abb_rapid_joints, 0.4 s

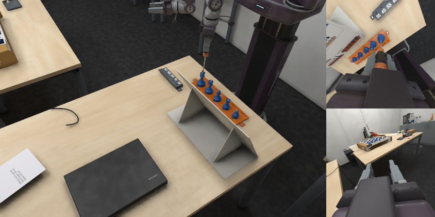R joints 36 56 60 79 1 -100 0, 417 -456 254, 79 -60 -9, -61 -80 0, 50. L joints -28 33 34 94 0 19 -21, 385 15 253, 0 0 -100, -75 -66 0, 31. Torso joints 875. Base. Camera 1100 761 942, -36 -56 -75, -85 53 0
T_ROB_R: MoveAbsJ [36.2,55.9,60.0,79.3,1.0,-99.9,0.4], vmax, fine, tool0;
T_ROB_R: g_MoveTo 49.7;
T_ROB_L: MoveAbsJ [-28.1,33.2,33.6,94.3,-0.1,18.9,-20.7], vmax, fine, tool0;
T_ROB_L: g_MoveTo 30.5;
Set_torso [874.7];
Set_base [0.0,0.0,0.0];

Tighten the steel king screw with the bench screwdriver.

T_ROB_L: MoveAbsJ [-27.9,33.4,33.8,94.1,0.5,19.0,-78.4], vmax, fine, tool0;
T_ROB_L: g_MoveTo 28.6;
Set_base [0.0,0.2,0.0];
